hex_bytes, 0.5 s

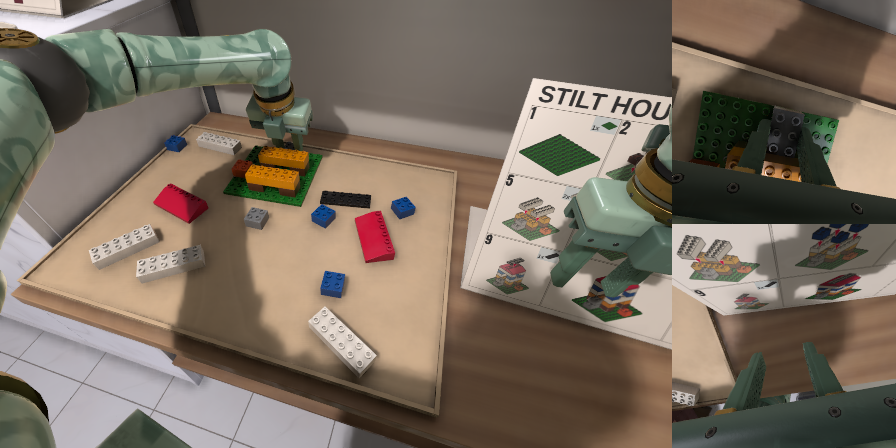R 281 311 197, 0 100 0, 97 0 -24, 43. L -98 403 578, 6 97 24, 97 -1 -23, 30. Base. Head 27 48. Camera 442, 0 74 67, 100 0 0

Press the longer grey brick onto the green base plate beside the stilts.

8008008008008008009B37D87F988380B7C57FDFFF800800800800800
